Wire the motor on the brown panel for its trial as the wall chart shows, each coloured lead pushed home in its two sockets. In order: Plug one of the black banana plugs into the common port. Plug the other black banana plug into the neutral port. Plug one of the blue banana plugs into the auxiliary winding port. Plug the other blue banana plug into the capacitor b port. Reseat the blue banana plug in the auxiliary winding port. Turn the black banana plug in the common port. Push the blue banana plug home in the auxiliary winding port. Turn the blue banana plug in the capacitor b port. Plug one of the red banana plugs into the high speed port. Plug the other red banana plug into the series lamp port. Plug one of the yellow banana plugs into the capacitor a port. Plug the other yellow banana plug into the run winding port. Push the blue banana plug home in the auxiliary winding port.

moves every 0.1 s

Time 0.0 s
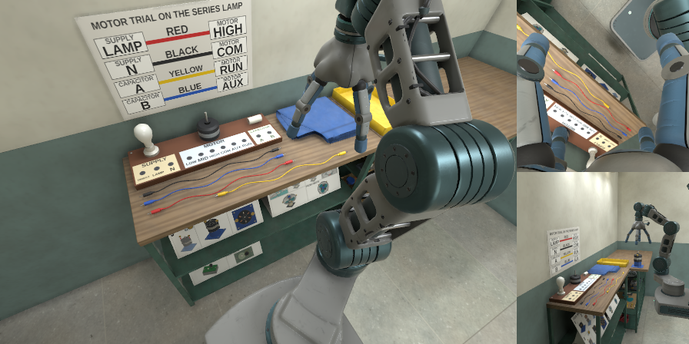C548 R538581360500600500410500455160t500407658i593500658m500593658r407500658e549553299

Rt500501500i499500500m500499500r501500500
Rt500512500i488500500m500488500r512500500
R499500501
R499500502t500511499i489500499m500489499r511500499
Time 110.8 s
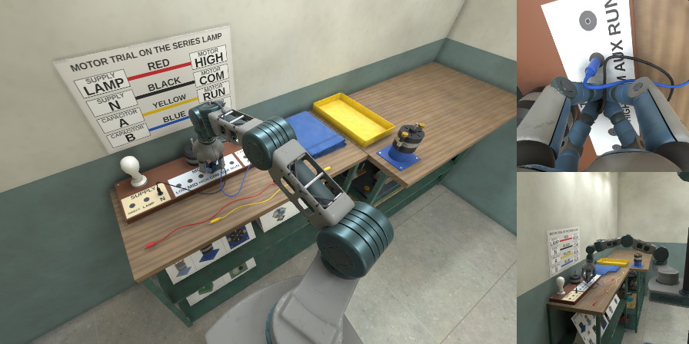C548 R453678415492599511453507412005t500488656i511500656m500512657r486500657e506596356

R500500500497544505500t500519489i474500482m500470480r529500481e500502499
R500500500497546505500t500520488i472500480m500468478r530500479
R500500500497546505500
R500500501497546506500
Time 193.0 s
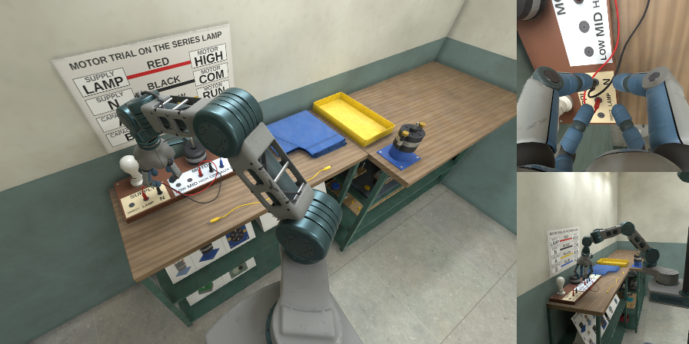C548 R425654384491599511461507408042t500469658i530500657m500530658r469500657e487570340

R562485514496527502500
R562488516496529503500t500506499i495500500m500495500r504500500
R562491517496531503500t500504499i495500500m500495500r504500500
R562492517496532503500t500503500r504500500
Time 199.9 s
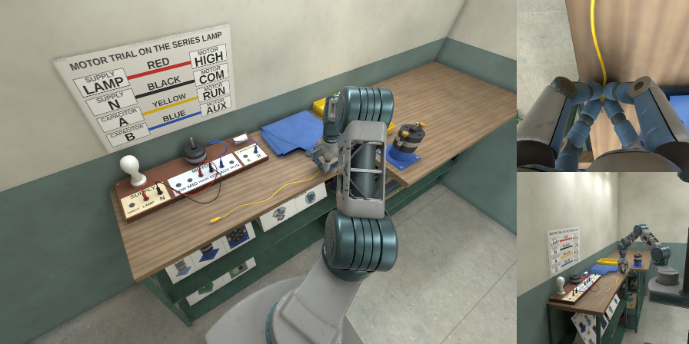C548 R568686423511599506525491596008t500487657i513500657m500513657r485500657e554578362

R500500500
R500498500
hold
hold
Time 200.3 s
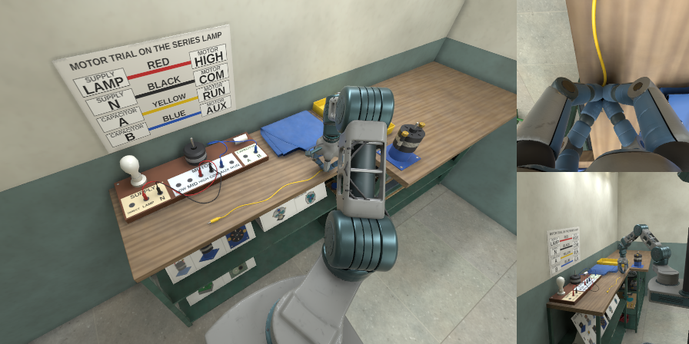C548 R568685423511599506525491596004t500489656i511500656m500512657r487500656e554578362

hold
hold
R500502500
R500503500
hold
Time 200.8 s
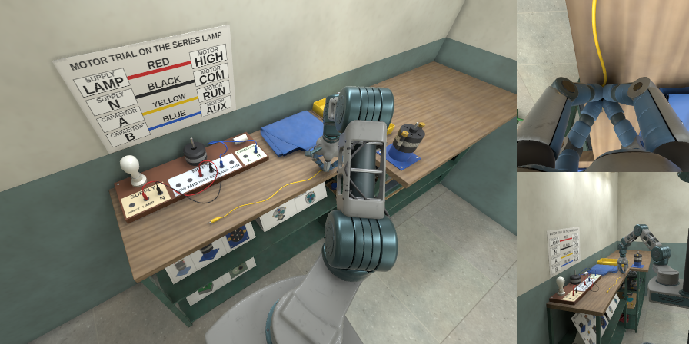C548 R568685424511599507525491596004t500489656i511500656m500512657r487500656e554578362

R500504500
hold
hold
hold
R500500500500500500500
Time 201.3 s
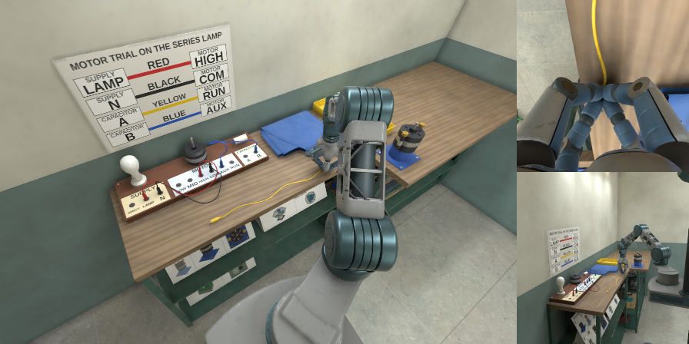C548 R568685424511599507525491596004t500489656i511500656m500512657r487500656e554578362

hold
hold
hold
R500501501
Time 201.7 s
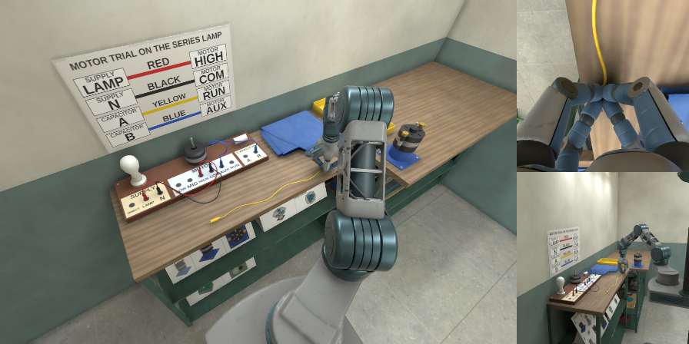C548 R568685423511599507525491596004t500489656i511500656m500512657r487500656e554578362

Rt500501499i497500498m500496497r502500499
Rt500495500i504500500m500503499r497500500
Rt500490501i510500501m500509500r492500501
Rt500490501i510500501m500510501r491500502
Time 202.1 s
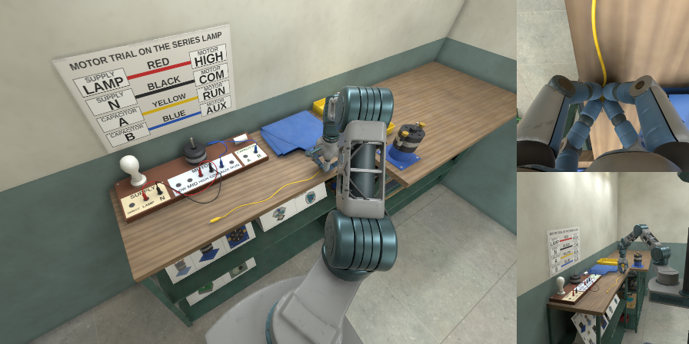C548 R568685424511599507525491596012t500484657i515500656m500515656r484500656e554578362

Rt500494501i507500501r494500502
hold
hold
R500495500499500501500
